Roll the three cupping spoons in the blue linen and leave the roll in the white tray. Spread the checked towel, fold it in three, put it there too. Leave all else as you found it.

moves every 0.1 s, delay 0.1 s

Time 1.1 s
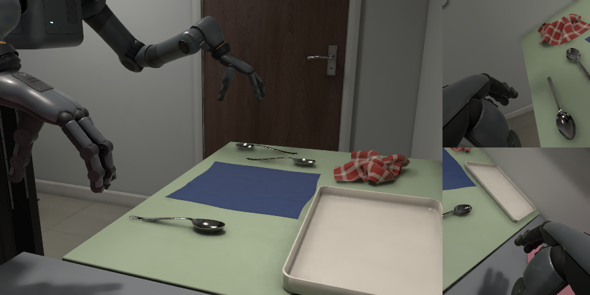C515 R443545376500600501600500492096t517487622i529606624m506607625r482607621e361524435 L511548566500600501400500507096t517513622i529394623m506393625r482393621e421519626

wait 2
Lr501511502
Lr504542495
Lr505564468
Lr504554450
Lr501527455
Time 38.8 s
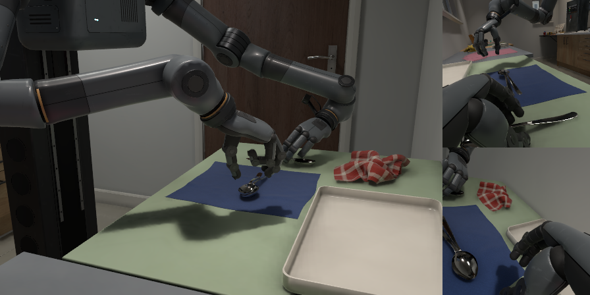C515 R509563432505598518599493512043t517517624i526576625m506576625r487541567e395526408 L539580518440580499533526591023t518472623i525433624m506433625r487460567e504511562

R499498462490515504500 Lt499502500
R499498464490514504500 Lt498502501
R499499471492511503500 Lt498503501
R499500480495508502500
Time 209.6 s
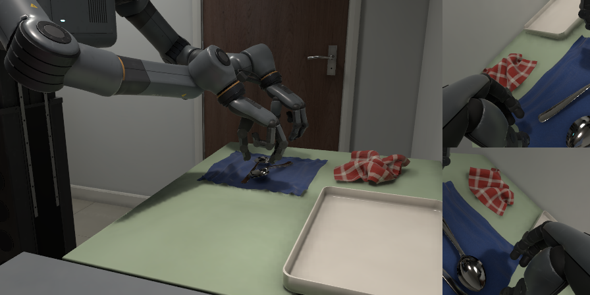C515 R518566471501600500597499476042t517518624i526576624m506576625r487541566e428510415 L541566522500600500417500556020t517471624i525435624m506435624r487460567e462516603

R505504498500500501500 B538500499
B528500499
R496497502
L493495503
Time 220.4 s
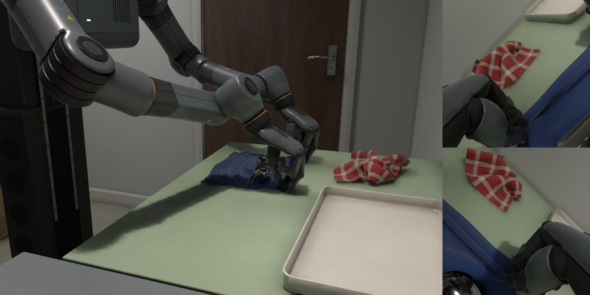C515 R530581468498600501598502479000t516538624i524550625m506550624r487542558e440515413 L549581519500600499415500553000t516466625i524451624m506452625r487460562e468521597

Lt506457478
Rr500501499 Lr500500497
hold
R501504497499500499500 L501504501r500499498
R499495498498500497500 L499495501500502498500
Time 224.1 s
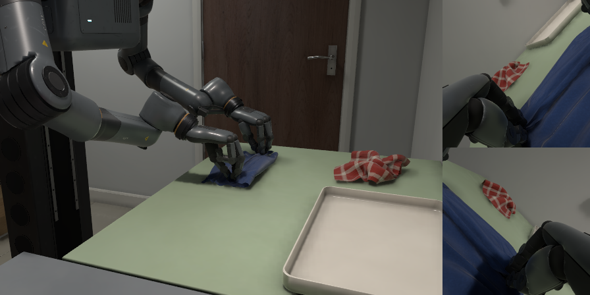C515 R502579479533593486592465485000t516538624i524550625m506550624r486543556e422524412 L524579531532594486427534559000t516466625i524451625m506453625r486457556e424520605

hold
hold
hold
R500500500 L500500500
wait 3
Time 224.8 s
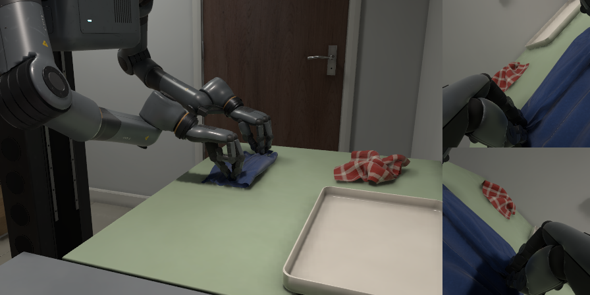C515 R502579480534593486592464485000t516538624i524550625m506550624r486543556e422524412 L524579530532594486427534559000t516466625i524451625m506453625r486457556e424520605

Rt507538480i498480490m500484490 Lt506458479i498520490m500516489r500500501
Rt504524489i499491496m500494495r500499503 Lt504472488i499506497m500505494r500501503
Rt502501497i501510500m500510499r500497507 Lt501495497i501490501m500488499r500501505
Rt501488500i501513500m500518501r500499506 Lt501509499i502483500m500484499r500503507
Rt501484500i502518500m500519501r500499506 Lt500514500i502482500m500480501r500502507
Ri501516499r500500505 Li501486499m500485501r500501506
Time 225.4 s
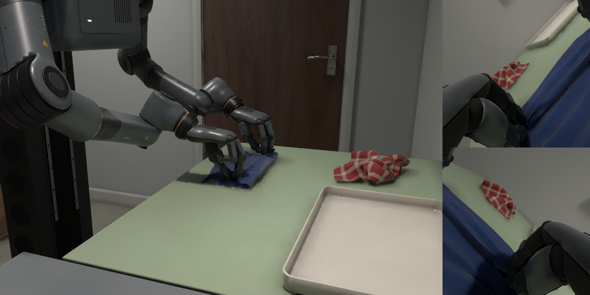C515 R502579480533593485592465485003t517538622i524557625m506558623r487541562e422524412 L524579530532594486427534559003t517463623i524443625m506444623r487459561e424520605

Rt500493500i501508499m500504500 Lt500506501i501494500m500493501
Rt500499500i500502500 Lt500503500i500499499
R499499500501500501500 L499500501500500501500t500503500i500501500
R496497501502501505500 L496497503502499504500
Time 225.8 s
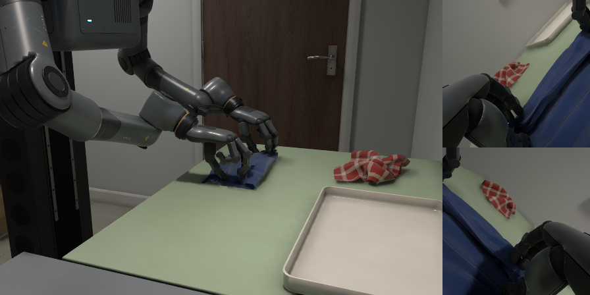C515 R502579480533593486592465485029t517524623i526570624m506569624r487541567e422524411 L524579530532594486427534559027t517474623i526430624m506430625r487460567e424520605

R492494502503502509500i500499500 L493493506504498508500
R487490504505502513500 L489489507505498513500t500501500
R485488505507502515500 L487488506506498516500t500499500
R486489505507501516500e501497497 L486489506507499517500
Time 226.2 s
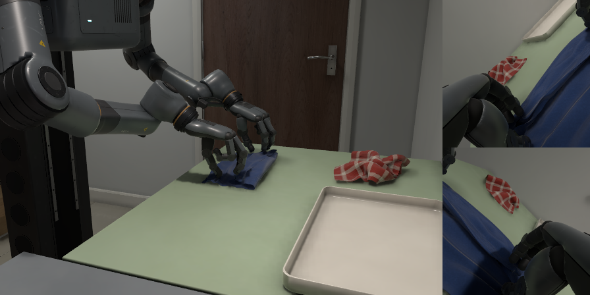C515 R497576481518598492596480481029t517525623i526569625m506569624r487541567e420524411 L520576533518598493421519559029t517477623i526431625m506431625r487460567e432512614

R488491505507500516500 L487491505507500516500
R492493503505500513500 L491493503505500513500
R494496502503501509500 L494496502503500509500
L497498501502500504500
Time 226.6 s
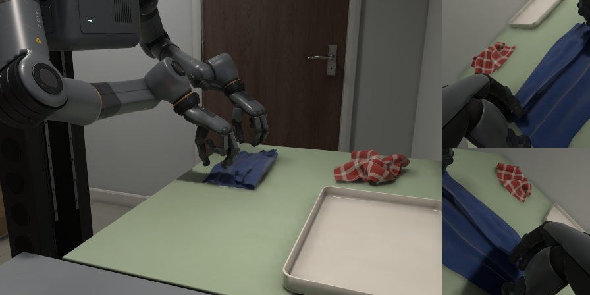C515 R491572483497600501598503479028t517525623i526569625m506569624r487541567e421523410 L514572536497600501419497559028t517476623i526431625m506431625r487460567e442505619

hold
L500499500
hold
hold
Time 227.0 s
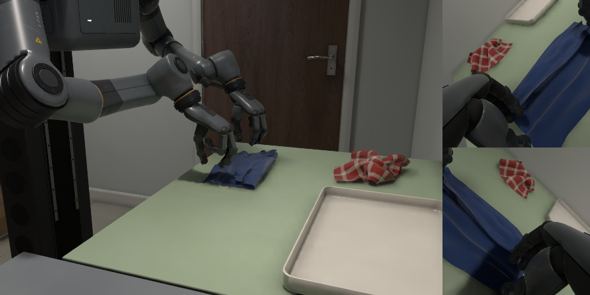C515 R491572483495600501598505479028t517525623i526569625m506569624r487541567e421523410 L514572536495600503419494559028t517476623i526431625m506431625r487460567e442505619

R502501500499500497500t500498500i500502500m500502500
R503502500498501494500t500493500i501507500m500507500
R504505499496503490500
R506506498495503488500
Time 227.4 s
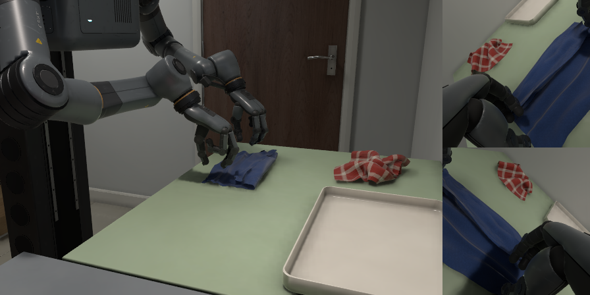C515 R492573483502600499597498478036t517521623i526573625m506573624r487541567e421524411 L514572536495600503419494559028t517476623i526431625m506431625r487460567e442505619

R507506499495503487500
R506507499496503488500
R504509499497502492500e501502503
R502509500498501495500
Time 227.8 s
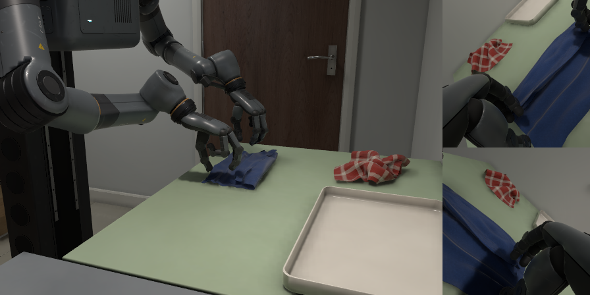C515 R495575482518598492595481474042t517518623i526576625m506576624r487541567e420526413 L514572536495600503419494559028t517476623i526431625m506431625r487460567e442505619

R501509500
R500509500
R500508500
R500507500
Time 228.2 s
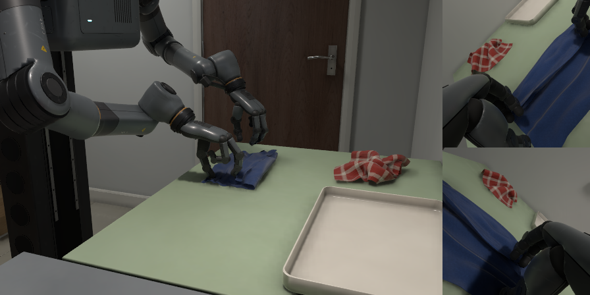C515 R496579482522597490593476474042t516518623i526576625m506576624r487541567e420526414 L514572536495600503419494559028t517476623i526431625m506431625r487460567e442505619

R500507499t501499501
hold
R501507498t502497501
Rt502497501
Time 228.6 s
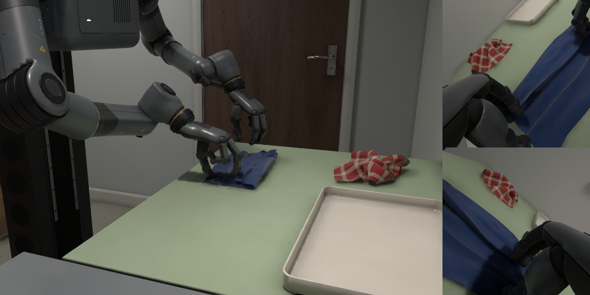C515 R496579483522597490594476474040t515520623i526576625m506576624r487541567e420526414 L514572536495600503419494559028t517476623i526431625m506431625r487460567e442505619

Rt502496501
R501505498t503496501
R501503498
R501502498t503495501
R500502499
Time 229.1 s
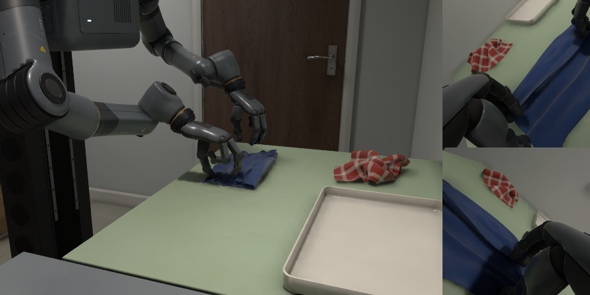C515 R496579482521597490594477474041t517518623i526576625m506576624r487541567e420526414 L514572536495600503419494559028t517476623i526431625m506431625r487460567e442505619

Rt502496501
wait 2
R498503501
R495502502
R491502503t501495500
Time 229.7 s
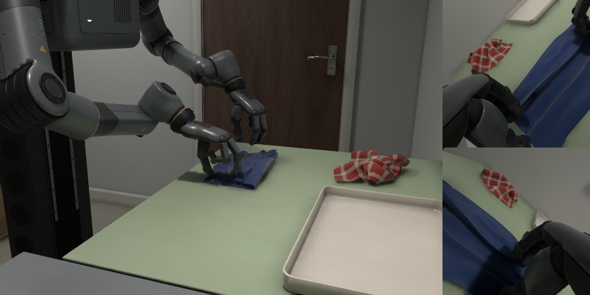C515 R496579482522597490594476474041t518519624i526576625m506576624r487541567e420527414 L514572536495600503419494559028t517476623i526431625m506431625r487460567e442505619

R490502503t500495500
R489502503
R489502503
R490502503t499496500
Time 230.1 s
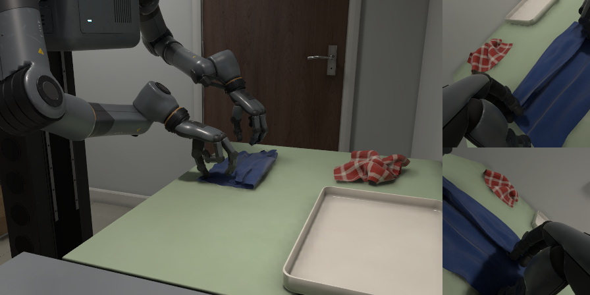C515 R491579484522597490593476474042t518517624i526576625m506576624r487541567e417527415 L514572536495600503419494559028t517476623i526431625m506431625r487460567e442505619

R491502502
R493502502t498496500
hold
hold
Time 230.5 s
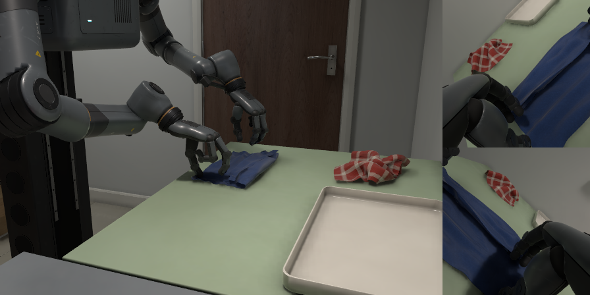C515 R489579485522597490593476474043t518517624i526576625m506576624r487541567e416528415 L514572536495600503419494559028t517476623i526431625m506431625r487460567e442505619

hold
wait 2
R499494499
R499488498501500502500
R500487498502499506500t500501500
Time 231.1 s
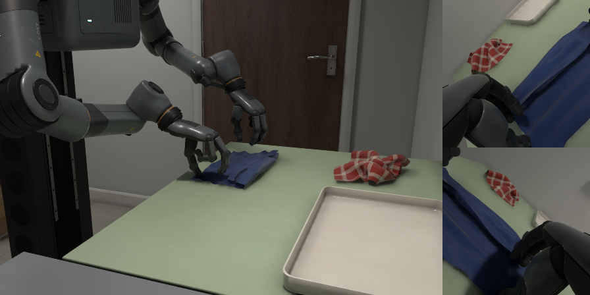C515 R488577485521597490594477474046t516514624i526576625m506576624r487541567e416528415 L514572536495600503419494559028t517476623i526431625m506431625r487460567e442505619

R500490497504499510500t500503500
R500492496505499511500
R500494496504498511500
R500496497503498509500e505495495
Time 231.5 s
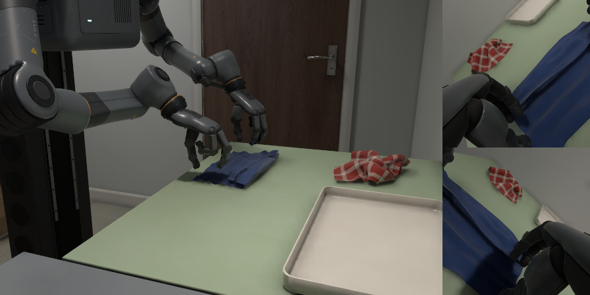C515 R488573484508600497596492474044t517516624i526576625m506576624r487541567e416526412 L514572536495600503419494559028t517476623i526431625m506431625r487460567e442505619

R500497498503499506500
hold
R500499500
hold
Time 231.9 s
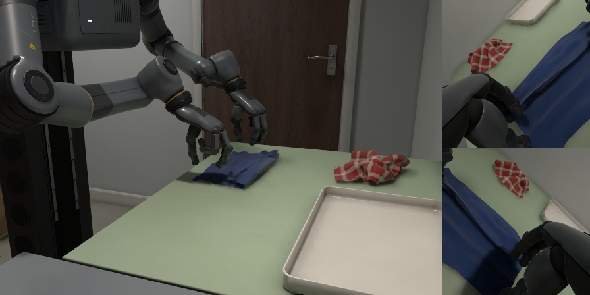C515 R487572483500600500597500476043t517517624i526576625m506576624r487541567e417525411 L514572536495600503419494559028t517476623i526431625m506431625r487460567e442505619

hold
R502507499t500503500i500497500m500498500 L496506499499499499500t500503500i500497500m500497500
R504513499500500501500t501507499m500497500r500500499 L493512498499498498500t500507500i501493500m500493500
R504514500t500502500i500498500m500498500r500499500 L492515497499498497500
R504513500500500501500t501508499i500496500m500497500r500500499 L493514497499498497500m500496500
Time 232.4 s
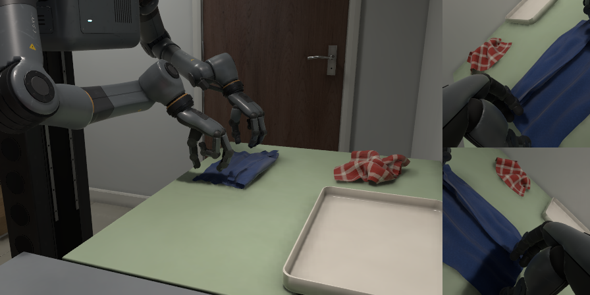C515 R488575483499600500597501476039t517519624i526574625m506575624r487541567e417525412 L512575536496600502418496557033t517478623i526428625m506428625r487460567e439507618

R502511500t500499500i500499500m500500501r500500501 L495511499499499498500
R501508500i500501500m500500501 L498508500
R501506500i500502500m500501500 L500506500
R500505500 L500505499
